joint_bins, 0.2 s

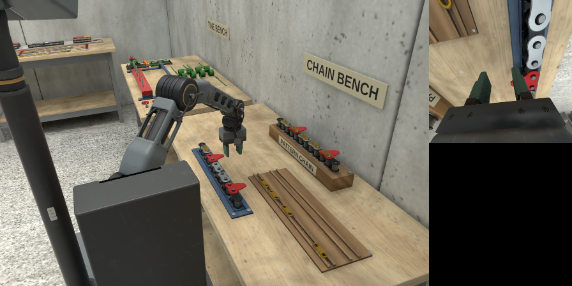R joints 55 40 83 0 56 -52, 361 -437 97, 1 0 -100, 5 100 0, 42. Torso joints 539. Base. Camera -707 47 770, 82 -31 -47, -38 -93 -4

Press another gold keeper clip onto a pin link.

146 124 134 128 125 110 114 128 128 128 128
